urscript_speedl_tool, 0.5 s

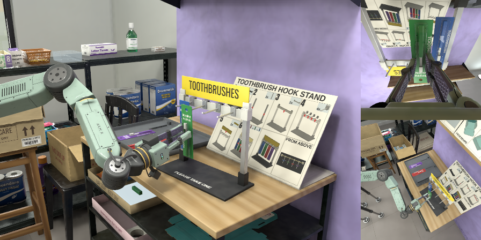R 4 356 1012, 71 -19 68, -69 0 72, 22. Base. Camera 1350, 0 29 96, 100 0 0

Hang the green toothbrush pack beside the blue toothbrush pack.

speedl(in_tool([0.013, 0.001, 0.041, 0.00, 0.01, -0.01]), a=5)
rq_move(213)
set_base([0.000, 0.000, 0.000])
